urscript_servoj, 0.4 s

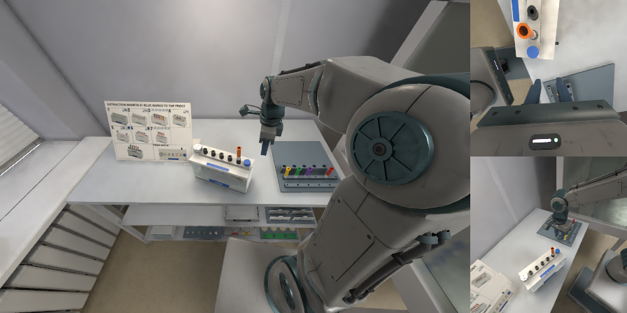R joints -23 4 -4 110 1 66 110, 437 129 225, 0 0 -100, 100 -3 0, 31. Torso joints 481. Base. Camera 1 164 641, 67 12 -74, 17 -98 0
servoj([-0.3986, 0.0702, -0.0750, 1.9240, 0.0106, 1.1513, 1.9250])
rq_move(184)
set_torso([0.481])
set_base([0.000, 0.000, 0.0000])

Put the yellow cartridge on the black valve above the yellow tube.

servoj([-0.2306, 0.1627, -0.1656, 2.0442, 0.0337, 0.9435, 1.4772])
rq_move(172)
set_base([0.000, 0.000, 0.0002])
